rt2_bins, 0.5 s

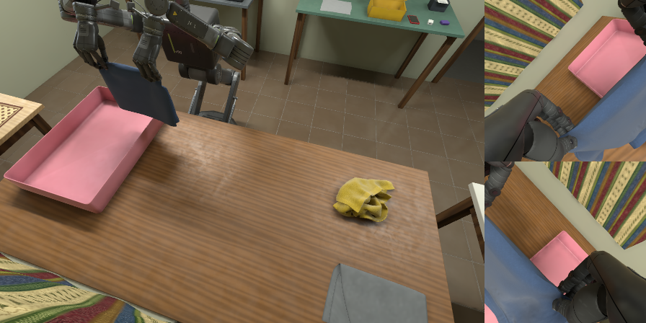R 531 -91 361, -7 -2 -100, 98 21 -7, 2, tips 17 34 125, 22 52 126, 3 51 126, -13 48 122, -27 49 109. L 532 107 362, -7 2 -100, -98 20 7, 4, tips 17 -36 125, 22 -55 127, 6 -54 128, -12 -47 122, -28 -49 109. Base. Camera 1122 619 870, -55 -16 -82, -30 95 2

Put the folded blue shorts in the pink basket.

0 128 127 128 128 128 128 255 128 128 128 128 128 128 128 128 128 128 128 128 128 128 128 128 127 128 128 128 128 255 128 128 128 128 128 128 128 128 128 128 128 128 128 128 128 126 29 128
